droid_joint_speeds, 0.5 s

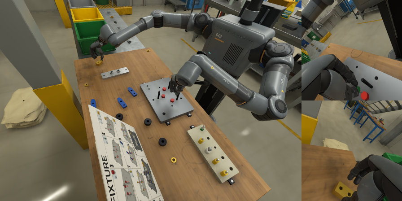R joints 50 76 -59 69 54 -63 74, 644 -615 60, 0 0 -100, 53 -85 0, 39, tips 17 19 124, 26 74 125, 6 75 124, -15 75 121. L joints 61 38 -44 102 106 -92 -57, 473 -11 119, 1 0 -100, 64 77 0, 0, tips 17 -38 124, 24 -56 125, 6 -54 126, -13 -48 121. Torso joints 603. Base. Camera 928 263 626, -45 -46 -76, -77 63 7

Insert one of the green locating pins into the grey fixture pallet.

[0.00, 0.00, 0.00, 0.00, 0.00, 0.00, 0.00, 0.60, 0.000, 0.000, 0.000, 0.000, 0.000, 0.000, 0.000, 0.000, 0.000, 0.000, 0.000, 0.000, 0.24, -0.57, -0.27, -0.43, -0.19, 0.18, 0.03, 1.00, 0.000, -0.002, 0.000, 0.000, 0.000, 0.000, 0.000, 0.000, 0.000, 0.000, 0.000, 0.000, -0.001, 0.000, 0.000, 0.000]
